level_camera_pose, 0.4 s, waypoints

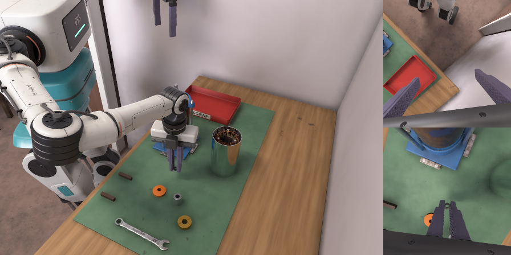R -35 676 592, 0 100 0, 98 0 -21, 12. L -99 436 1133, 0 100 0, -50 0 86, 128. Base. Camera 737, 2 65 76, 100 -2 0
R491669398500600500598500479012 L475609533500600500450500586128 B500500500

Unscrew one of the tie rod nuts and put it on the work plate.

R490679395500600500593500464026
